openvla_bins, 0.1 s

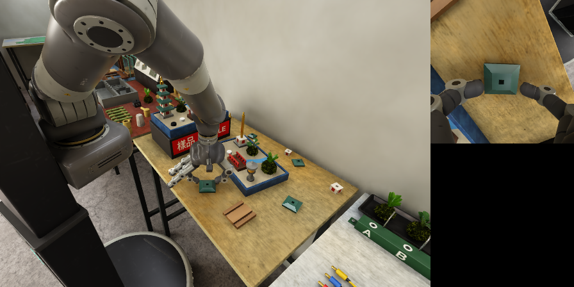R -29 134 780, -3 83 56, -100 -1 -5, 52, tips 0 -39 161, 30 125 156, 0 37 164, -30 125 157. Base. Camera 581, 0 -83 -56

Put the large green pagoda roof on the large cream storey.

128 132 131 128 128 128 87 128 128 128 128 128 128 128 128 128 128 128 128 128 128 128
